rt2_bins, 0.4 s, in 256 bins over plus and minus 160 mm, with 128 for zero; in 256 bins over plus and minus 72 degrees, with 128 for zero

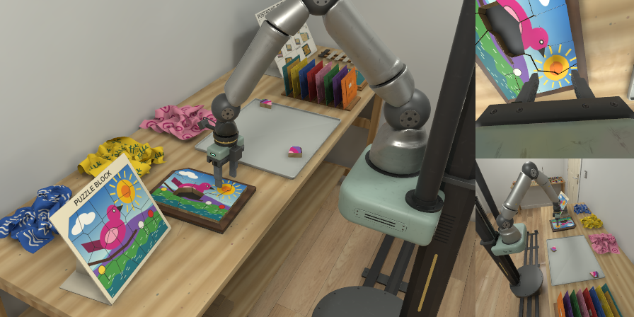R 454 229 866, 0 0 -100, -12 -99 0, 56. Base. Camera -132 1209 1651, 41 -74 -53, -87 -49 1

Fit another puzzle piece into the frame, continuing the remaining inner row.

0 108 44 128 128 128 149 124 128 128 128
